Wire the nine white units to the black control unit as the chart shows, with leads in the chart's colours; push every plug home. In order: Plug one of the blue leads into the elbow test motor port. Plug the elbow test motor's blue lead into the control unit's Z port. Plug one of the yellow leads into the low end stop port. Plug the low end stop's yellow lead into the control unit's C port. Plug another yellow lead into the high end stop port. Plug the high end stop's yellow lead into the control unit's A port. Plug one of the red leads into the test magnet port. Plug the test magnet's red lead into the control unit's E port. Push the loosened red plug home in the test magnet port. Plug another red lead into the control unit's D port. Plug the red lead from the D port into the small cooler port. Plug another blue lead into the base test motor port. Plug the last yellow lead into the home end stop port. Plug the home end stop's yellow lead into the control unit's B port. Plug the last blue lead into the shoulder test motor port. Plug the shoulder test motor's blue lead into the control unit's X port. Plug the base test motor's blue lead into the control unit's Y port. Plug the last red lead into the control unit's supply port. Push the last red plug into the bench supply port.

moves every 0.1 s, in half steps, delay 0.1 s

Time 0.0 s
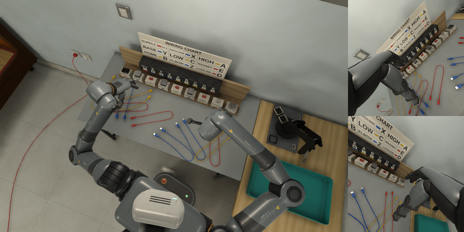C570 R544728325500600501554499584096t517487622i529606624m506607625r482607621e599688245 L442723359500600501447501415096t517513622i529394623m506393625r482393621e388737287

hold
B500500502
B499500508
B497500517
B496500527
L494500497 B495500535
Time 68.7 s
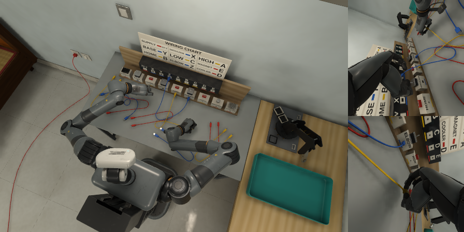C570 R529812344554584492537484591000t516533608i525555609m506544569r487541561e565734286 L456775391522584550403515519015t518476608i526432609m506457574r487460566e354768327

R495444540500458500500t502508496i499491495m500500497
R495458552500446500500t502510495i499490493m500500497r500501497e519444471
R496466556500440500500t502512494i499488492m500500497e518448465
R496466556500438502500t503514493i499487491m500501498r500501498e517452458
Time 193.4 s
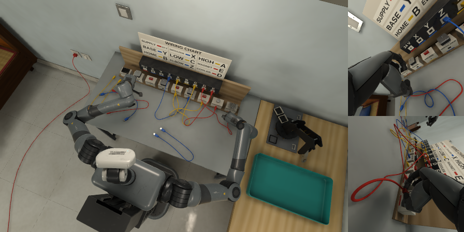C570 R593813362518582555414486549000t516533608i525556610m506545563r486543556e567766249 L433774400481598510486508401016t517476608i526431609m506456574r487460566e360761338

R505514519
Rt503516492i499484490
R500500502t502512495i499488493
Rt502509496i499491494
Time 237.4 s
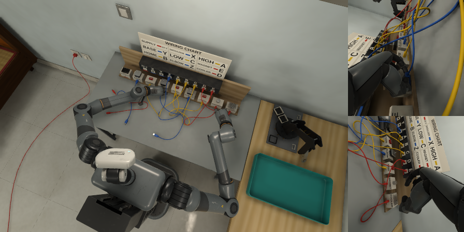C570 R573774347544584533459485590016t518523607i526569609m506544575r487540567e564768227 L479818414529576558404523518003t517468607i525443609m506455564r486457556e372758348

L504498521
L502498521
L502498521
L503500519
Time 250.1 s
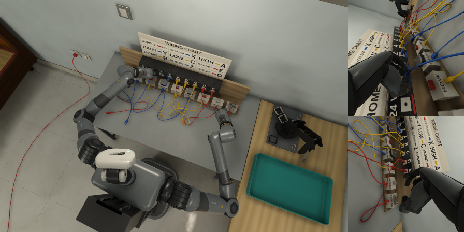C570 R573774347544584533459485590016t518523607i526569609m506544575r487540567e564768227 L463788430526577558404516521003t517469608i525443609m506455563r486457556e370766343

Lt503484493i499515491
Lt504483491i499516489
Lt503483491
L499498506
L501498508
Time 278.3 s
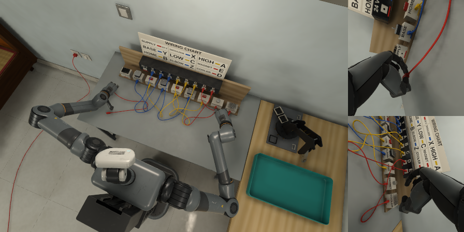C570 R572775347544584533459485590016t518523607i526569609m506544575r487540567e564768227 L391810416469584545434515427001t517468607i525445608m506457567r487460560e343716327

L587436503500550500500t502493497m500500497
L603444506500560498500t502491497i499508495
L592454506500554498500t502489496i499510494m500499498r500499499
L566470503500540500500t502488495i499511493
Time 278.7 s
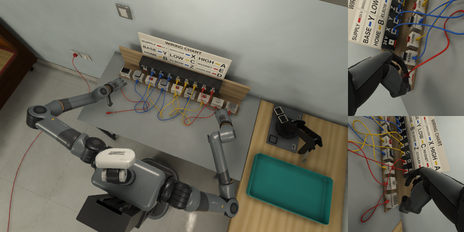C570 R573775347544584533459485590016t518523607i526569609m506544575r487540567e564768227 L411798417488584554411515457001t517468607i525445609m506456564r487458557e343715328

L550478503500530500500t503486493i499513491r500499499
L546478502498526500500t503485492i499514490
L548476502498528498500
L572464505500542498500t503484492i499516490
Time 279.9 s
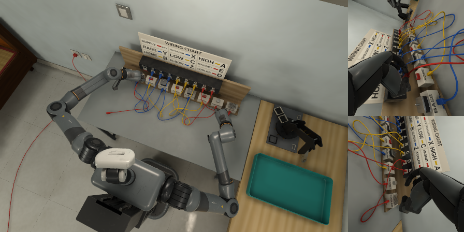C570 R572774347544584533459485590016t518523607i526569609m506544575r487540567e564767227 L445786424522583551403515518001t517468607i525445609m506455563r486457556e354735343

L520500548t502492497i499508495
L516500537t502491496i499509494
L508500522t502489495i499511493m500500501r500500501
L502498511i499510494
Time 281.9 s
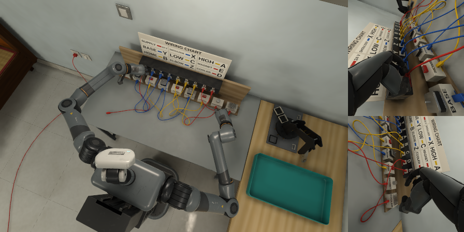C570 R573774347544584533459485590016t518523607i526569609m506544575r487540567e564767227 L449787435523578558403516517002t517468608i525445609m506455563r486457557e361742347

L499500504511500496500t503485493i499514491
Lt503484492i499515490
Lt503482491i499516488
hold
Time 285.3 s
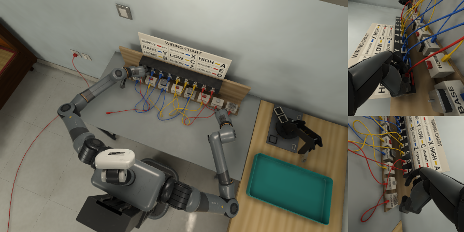C570 R573774347544584533459485590016t518523607i526569609m506544575r487540567e564767227 L450787437523566571403519513001t516467608i525445610m506455563r486457557e359747344

hold
Lt503487493i499513491
L497498508t501495498i500505497
L495498503t500501500i500499500
L496498501
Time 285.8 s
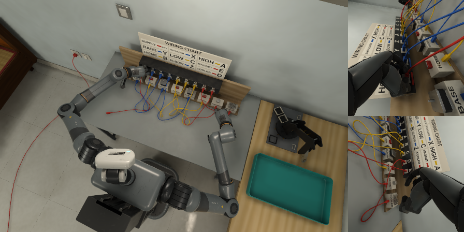C570 R573775347544584533459485590016t518523607i526569609m506544575r487540567e564767227 L450787437522566572403519513002t516468607i525444609m506455563r486457557e358747343

L494496499
L492486490t500501500i500499500
L489476480500498500500t500505500i500496500
L480464462498492500500t500510500i501487499m500501505r500502504
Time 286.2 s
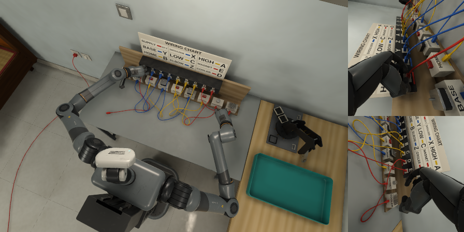C570 R573775347544584533460485590016t518523607i526569609m506544575r487540567e564767227 L448784436522566572403519512005t516470608i525442610m506455563r486457557e356744342

L472460448498488500500t500509501m500502507r500501505
L473474455498486500500t501504500i501493499m500502507r500501505
L480496472496484501500t501500500m500500506r500501505
L485506483496484501500r500501504
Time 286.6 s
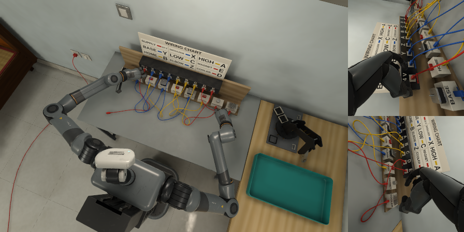C570 R573774347544584533459485590016t518523607i526569609m506544575r487540567e564768227 L443779427514567573402519501017t517477608i526431609m506457572r487458563e349730337

L486506485498486500500m500499503r500501504
L489508482498488500500
L485506481498486502500m500500501
L483502483498484500500
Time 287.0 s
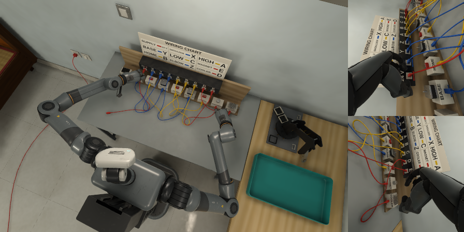C570 R573775347544584533459485590016t518523607i526569609m506544575r487540567e564767227 L440781423506568573402519491017t517477608i526431609m506456575r487459567e349719337

L478502484498482500500
L470516474496474501500
L456524464494460501500
L447530454494452501500
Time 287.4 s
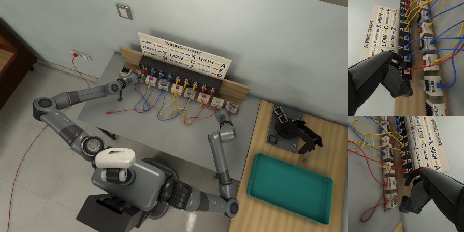C570 R573775347544584533459485590016t518523607i526569609m506544575r487540567e564767227 L433783418492570571407520470017t517477608i526431609m506456575r487459567e349711334

L439534445492444501500
L428540437490432498500
L421546429490426496500
L417546429492422497500
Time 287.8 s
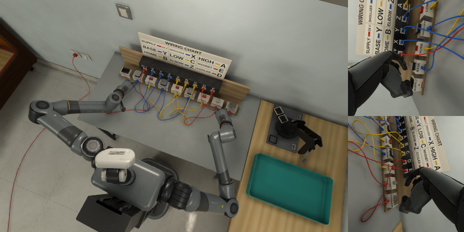C570 R573775347544584533459485590016t518523607i526569609m506544575r487540567e564767227 L417791404464575555431519430017t517477608i526431609m506456575r487459567e347711331

L417544431493422495500e511508516
L417544431493422495500
L417542431495422493500
L415544430495422493500
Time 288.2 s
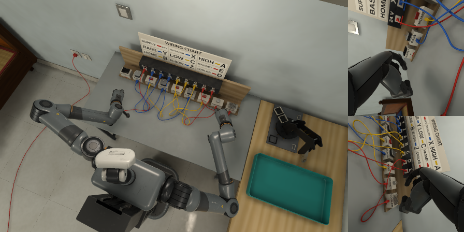C570 R573775347544584533459485590016t518523607i526569609m506544575r487540567e564768227 L401799390447580528475517405017t517477608i526431609m506456575r487459567e348712333

L422546438497430493500
L434550448499440494500
L456556464501458496500
L477560482500476498500
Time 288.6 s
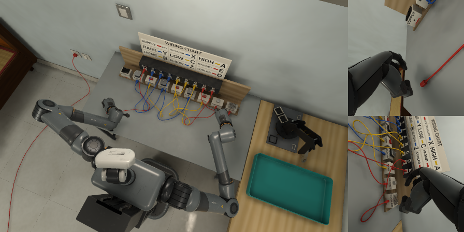C570 R573775347544584533459485590016t518523607i526569609m506544575r487540567e564768227 L384811376445583500525516404017t517477608i526431609m506456575r487459567e349717336

L491546494
hold
L500504498
hold
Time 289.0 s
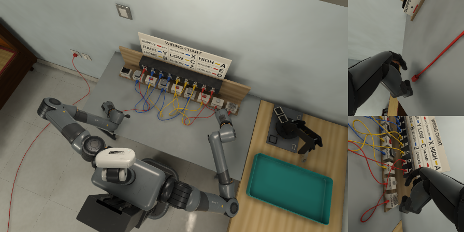C570 R573775347544584533459485590016t518523607i526569609m506544575r487540567e564768227 L383817375445584497529516405017t517477608i526431609m506456575r487459567e351720339

hold
L500504502
L500512502
L498522500t500495500i500505500
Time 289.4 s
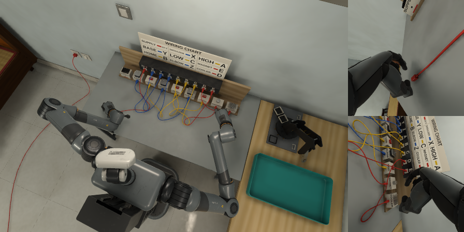C570 R573775347544584533459485590016t518523607i526569609m506544575r487540567e564768227 L383818375445584497529516405017t517477608i526431609m506456575r487459567e351720339

L498532498498500500500e515512517
L498532498i500505500
L498524500i500505500
L498514498t500499500i500505500
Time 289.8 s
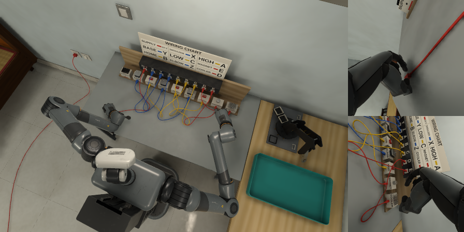C570 R573775347544584533459485590016t518523607i526569609m506544575r487540567e564768227 L383825375445584497529515405009t517472608i525437609m506456575r487459567e354723342

Lt500498500i500505500
Lt500497500i499505500
Lt500497500i499504500
Lt500497500i499504501
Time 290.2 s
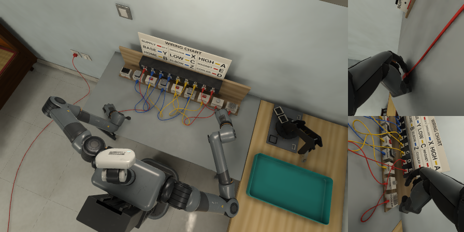C570 R573775347544584533459485590016t518523607i526569609m506544575r487540567e564768227 L383825375445584497529515405003t517469608i525443608m506456575r487459567e354723342

Lt500501500i499504501
Lt501497498i500503498r500500499
Lt502490495i500508494m500500497r500500497
Lt503483492i499513491
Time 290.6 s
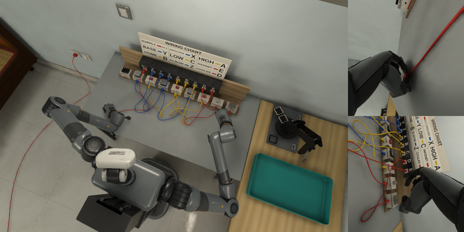C570 R573775347544584533459485590016t518523607i526569609m506544575r487540567e564768227 L383825375445584497529515405001t517468607i525445608m506456574r487459565e354723342

Lt502486494i499511493m500500497r500500497
Li499511494m500500497r500500497e488512490
Lt502485493i499513492m500500497r500500497e479520482
Lt503484493i499515491m500500497r500500497e479524480
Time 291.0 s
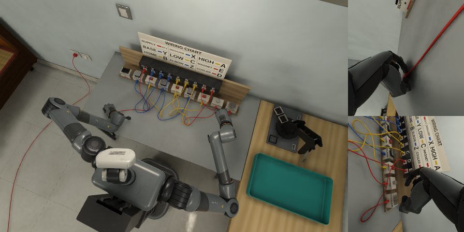C570 R573775347544584533459485590016t518523607i526569609m506544575r487540567e564768227 L383825375445584497529515405000t517467607i525445608m506456570r487459562e352726340

Re500502500 Lt503483492i499515490m500500497r500500497e481524478
Re500498500 Lm500500497e481524478
Re500498502 Lm500500497r500499498e481524478
L500502500m500500497r500499498e483526479
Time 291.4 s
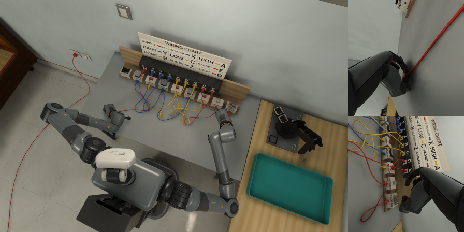C570 R573775347544584533459485590016t518523607i526569609m506544575r487540567e564768227 L383825375445584496529515405000t516467607i525445608m506456566r487459558e348731336

Le485526479
Le484526477
Lm500499499r500499499e484530475
L500502500500500498500t504488495i499511493e484530473
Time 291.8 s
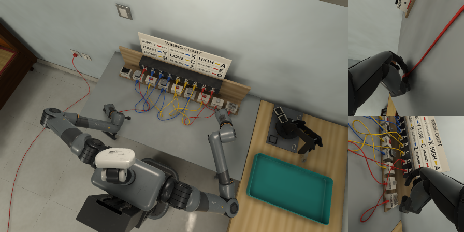C570 R573775347544584533459485590016t518523607i526569609m506544575r487540567e564768227 L383825375445584497529515405000t516466607i525445608m506455564r487458557e344737331

Lt504488494i499512492e487534471
Lt504486493i499514491e489536472
Lt504484492i499515490e489538470
Le490542466
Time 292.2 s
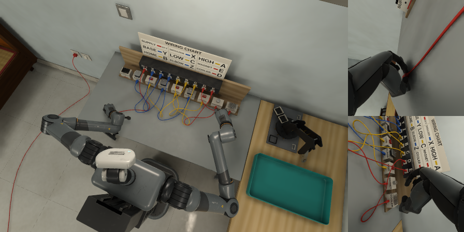C570 R573775347544584533459485590016t518523607i526569609m506544575r487540567e564768227 L383825375446584496529515405000t516466607i525445608m506455563r486457556e341743325

Le491548460
L502502502e493552456
Le498556455
Le500558451
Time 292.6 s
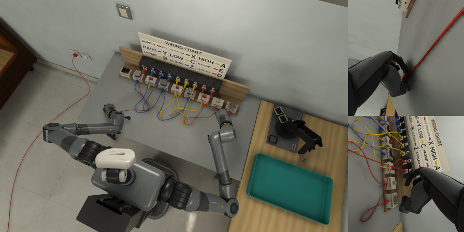C570 R573775347544584533459485590016t518523607i526569609m506544575r487540567e564768227 L383825375446584496529514405000t516466607i525445608m506455563r486457556e340754316

Le505560448
L500492500e506550452
L500476500e503524470
L501452504502504500500t505486493i499514491e493492491
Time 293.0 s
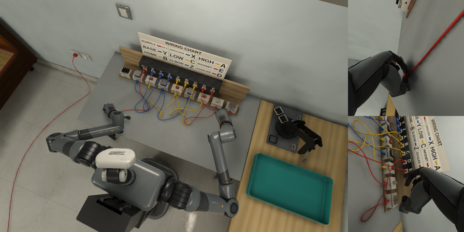C570 R573775347544584533459485590016t518523607i526569609m506544575r487540567e564768227 L382823375446584496529514405000t516466607i525445609m506455563r486457556e341763306

R500500500 L505430507502508500500t504491496i499510494m500500499e485468504
L509432518500522500500t503493497i499508495
L515448533500538500500
L519468544500552500500
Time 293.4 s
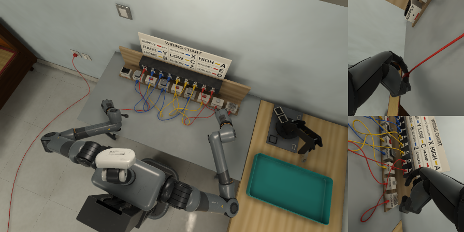C570 R573775347544584533459485590016t518523607i526569609m506544575r487540567e564768227 L384810379446584505513515402001t517467608i525445609m506455563r486457556e336753307

L521480552500560500500t503490496i499510494m500500501
L521486554500564500500t503488495i499512493e482414501
L523488555500566498500t503487493i499513491
L523490555500568498500t503485493i499514490
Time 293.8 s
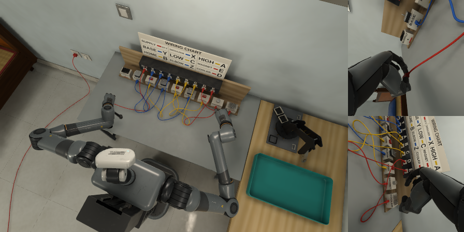C570 R573775347544584533459485590016t518523607i526569609m506544575r487540567e564768227 L389806391453584529468514406001t517467608i525445609m506455563r486457556e333737307

L521490556500568498500t504483492i499516489e496438499
L519488556500566498500e503448507
L518488558500566498500e503470509
L518490558500566498500e507488517
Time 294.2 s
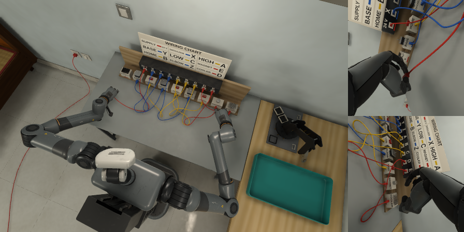C570 R573775347544584533459485590016t518523607i526569609m506544575r487540567e564768227 L394803404472584547427513433001t517467608i525445609m506455563r486457556e333726309

L518490560500566498500
L516490558501564496500
L517488556501560496500
L515490555500556498500e523530553
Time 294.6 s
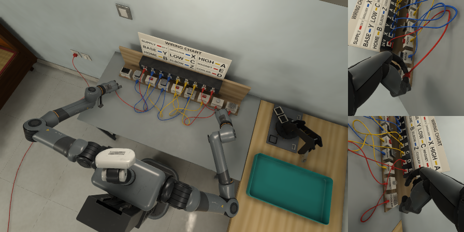C570 R573775347544584533459485590016t518523607i526569609m506544575r487540567e564768227 L399801416497583555405514474001t517467608i525445609m506455563r486457556e336725317

Re500500500 L514494557500558498500e527562555
L515516553498556500500e540582564
L517550552498542500500
L520572548500526500500
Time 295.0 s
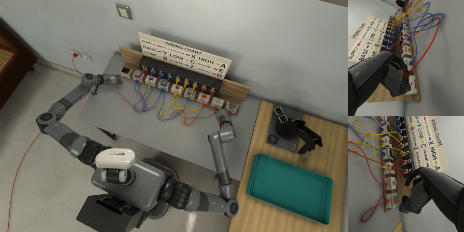C570 R573774347544584533459485590016t518523607i526569609m506544575r487540567e564768227 L403805428518583552402514511001t517467608i525445609m506455563r486457556e344741330

L521568544500512500500
L517546540500504500500
L513526529
L507512517
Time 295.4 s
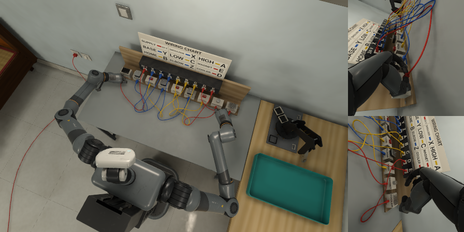C570 R573775347544584533460485590016t518523607i526569609m506544575r487540567e564768227 L407816436521584551403515517001t517467608i525445609m506455563r486457556e355752339

Lt503484492
L500500502t502488495i499512492m500500499
Lt502493497i500508495r500499499
L500500500r500499500
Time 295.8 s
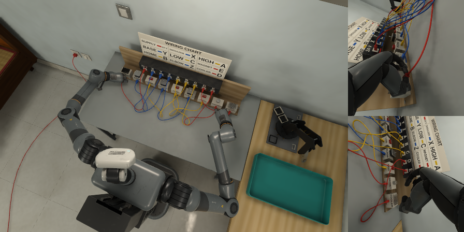C570 R573775347544584533459485590016t518523607i526569609m506544575r487540567e564768227 L407816437521583551402515516001t517467608i525445609m506455563r486457556e356753339

hold
L500502500m500500501
L498504500500502500500
L498506500500506500500
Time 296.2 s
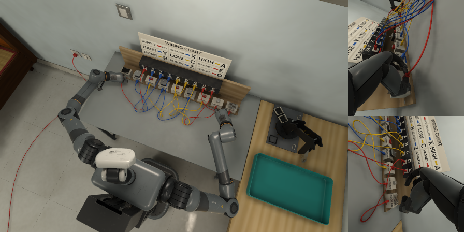C570 R573775347544584533459485590016t518523607i526569609m506544575r487540567e564768227 L407817437521583551403514517001t517467608i525445609m506455563r486456556e357753339

L500506502500506502500
L501504504
L503500507
L503500509
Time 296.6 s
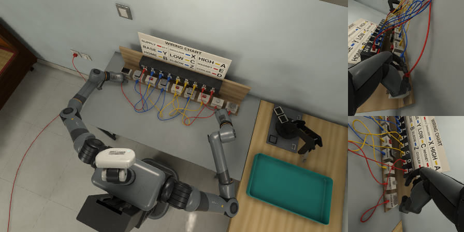C570 R573775347544584533459485590016t518523607i526569609m506544575r487540567e564768227 L407818438522584550403514519001t517467608i525445609m506455563r486456556e358754341

L504498511
L505500509507500497500
L505500507511500496500
L501500504513500496500
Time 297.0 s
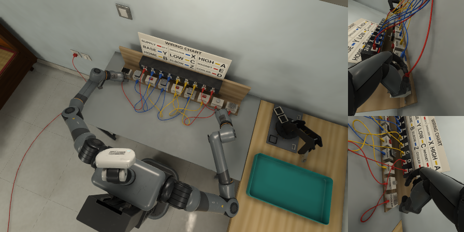C570 R573775347544584533459485590016t518523607i526569609m506544575r487540567e564768227 L408818440523581553403514520001t517467608i525445609m506455563r486456556e360755341

L499498504511500496500
L500500502507500497500t501491496i499510493r500501500
Lt502489495i499511492
Lt502488494i499513491
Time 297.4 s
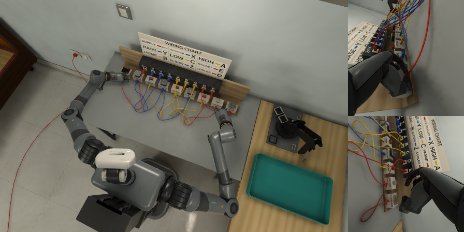C570 R573775347544584533459485590016t518523607i526569609m506544575r487540567e564768227 L408818440525578557403515521001t517467608i525445609m506455563r486457556e359757340

Lt503486493i499514490
Lt503483491i499515490
L499498504
L501498506
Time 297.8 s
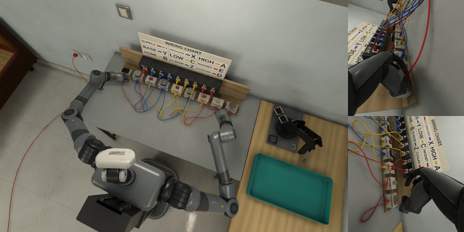C570 R573775347544584533459485590016t518523607i526569609m506544575r487540567e564768227 L408817441525578557403515521001t517467608i525445609m506455563r486457556e359757340

L504498513
L505498517
L505498517
L505498515
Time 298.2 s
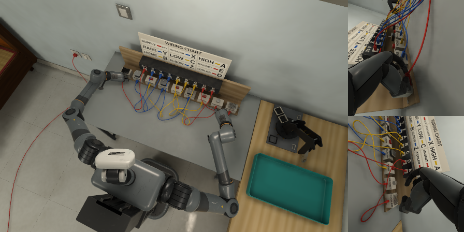C570 R573774347544584533459485590016t518523607i526569609m506544575r487540567e564768227 L409817442525578557403515521001t517467607i525444609m506455563r486457556e361757341

L504498513
hold
L504498511
hold
R502502500500502500500t499497500i500503500 L503498509t502486493i499513492
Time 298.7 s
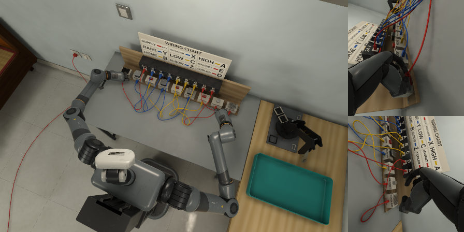C570 R572774347544584533459485590016t518523607i526569609m506544575r487540567e564768227 L409817442525578557403515521001t518467607i525445609m506455563r486457556e361757342

R511498494498508502500t500492501i501508500 L501498504t501495498i500505497
R523494482497516506500t500490503i501510503 L500498500t500501500i500499500
R543486463494530509500 L498498498t500501500
R561478444493542515500t500496502 L499496496t500502500i500498500
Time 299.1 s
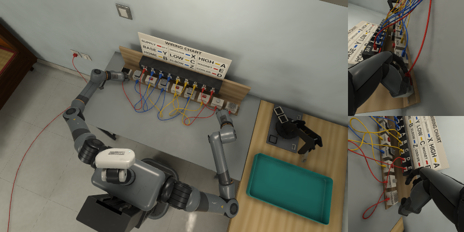C570 R576774344544585528468486594029t517515609i527578611m506544575r487540567e564768225 L409817442525578558403515521003t518468607i525444609m506455563r486457556e360757341

R573472430493552519500 L497486493t500502500i500498500
R580472423494558521500 L496472487t500505500i501494500m500500501r500500501
R583470421496560522500 L492446476t500509501i501489500m500501505r500501505
R585470421498558522500 L492422462t500506501m500502507
